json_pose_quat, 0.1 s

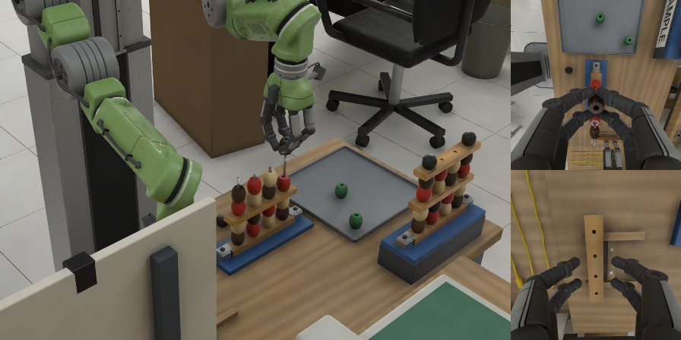R 542 -253 52, 0 0 -100, 0 100 0, 45, tips 18 -30 147, 18 31 146, -18 31 146, -18 -31 146. L 470 63 208, 0 0 -100, 100 1 0, 2, tips 19 8 146, 18 -9 146, -18 -8 146, -18 9 146. Base. Camera 1361 -853 1019, -60 57 -57, 67 74 3
{"right": {"position": [0.542, -0.253, 0.052], "rotation": [0.002, 0.000, 1.000, 0.001], "gripper": 0.045, "thumb": [0.018, -0.030, 0.147], "index": [0.018, 0.031, 0.146], "middle": [-0.018, 0.031, 0.146], "ring": [-0.018, -0.031, 0.146]}, "left": {"position": [0.470, 0.063, 0.208], "rotation": [0.001, 0.703, 0.711, -0.002], "gripper": 0.002, "thumb": [0.019, 0.008, 0.146], "index": [0.018, -0.009, 0.146], "middle": [-0.018, -0.008, 0.146], "ring": [-0.018, 0.009, 0.146]}, "base": [0.000, 0.000, 0.000]}

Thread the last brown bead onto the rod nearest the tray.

{"right": {"gripper": 0.046}, "left": {"position": [0.470, 0.063, 0.197], "rotation": [0.001, 0.703, 0.711, -0.001], "gripper": 0.000, "thumb": [0.019, 0.007, 0.145], "index": [0.018, -0.007, 0.145], "middle": [-0.018, -0.006, 0.146], "ring": [-0.018, 0.007, 0.145]}}
